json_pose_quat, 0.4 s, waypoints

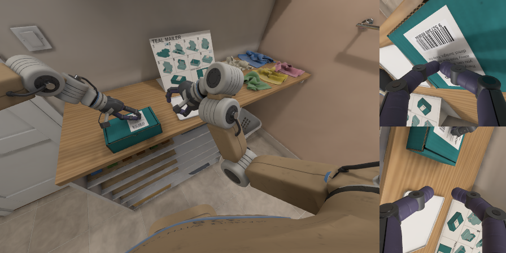R 472 -65 178, 60 44 -67, 54 39 74, 22, tips 0 -20 146, 0 19 147. L 545 95 83, 19 -52 -83, 31 84 -45, 0, tips 0 4 143, 0 -11 147. Base. Camera 98 -21 482, 63 -19 -76, -28 -96 0
{"right": {"position": [0.472, -0.065, 0.178], "rotation": [0.184, 0.414, 0.814, 0.363], "gripper": 0.022, "thumb": [0.000, -0.020, 0.146], "index": [0.000, 0.019, 0.147]}, "left": {"position": [0.545, 0.095, 0.083], "rotation": [0.136, 0.128, 0.949, -0.254], "gripper": 0.000, "thumb": [0.000, 0.004, 0.143], "index": [0.000, -0.011, 0.147]}, "base": [0.000, 0.000, 0.000]}

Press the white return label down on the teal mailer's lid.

{"right": {"position": [0.473, -0.065, 0.178], "thumb": [0.000, -0.020, 0.145], "index": [0.000, 0.020, 0.146]}, "left": {"position": [0.531, 0.090, 0.092], "rotation": [0.130, 0.129, 0.950, -0.253], "gripper": 0.016, "thumb": [0.000, 0.023, 0.150], "index": [0.000, -0.010, 0.146]}, "base": [0.000, 0.000, -0.001]}
